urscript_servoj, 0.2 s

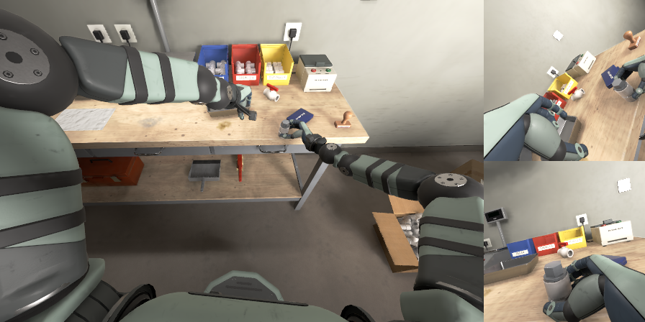R joints 89 39 53 77 -26 4 -15, 679 -117 930, 29 88 -38, 95 -23 20, 39, tips 12 12 105, 18 64 106, 3 63 105, -11 61 102. L joints 141 6 32 96 17 6 -15, 625 35 1060, 29 -10 -95, -90 29 -31, 33, tips 13 -8 105, 12 -70 106, 6 -36 62, -8 -34 55. Torso joints 701. Camera 130 5 1426, 61 5 -79, 8 -100 0
servoj([1.5489, 0.6749, 0.9280, 1.3370, -0.4555, 0.0748, -0.2635]) # right
rq_move(133) # right
set_thumb([0.012, 0.012, 0.105]) # right
set_index([0.018, 0.064, 0.106]) # right
set_middle([0.003, 0.063, 0.105]) # right
set_ring([-0.011, 0.061, 0.102]) # right
servoj([2.4691, 0.1078, 0.5575, 1.6682, 0.2971, 0.1061, -0.2693]) # left
rq_move(151) # left
set_thumb([0.013, -0.008, 0.105]) # left
set_index([0.012, -0.070, 0.106]) # left
set_middle([0.006, -0.036, 0.062]) # left
set_ring([-0.008, -0.034, 0.055]) # left
set_torso([0.701])

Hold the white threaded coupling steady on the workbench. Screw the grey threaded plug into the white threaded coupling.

servoj([1.5504, 0.6764, 0.9283, 1.3368, -0.4558, 0.0737, -0.2628]) # right
rq_move(83) # right
set_thumb([0.012, 0.004, 0.105]) # right
set_index([0.018, 0.074, 0.106]) # right
set_middle([0.003, 0.073, 0.105]) # right
set_ring([-0.011, 0.074, 0.102]) # right
rq_move(149) # left
set_thumb([0.013, -0.007, 0.105]) # left
set_index([0.013, -0.070, 0.106]) # left
set_middle([0.006, -0.037, 0.061]) # left
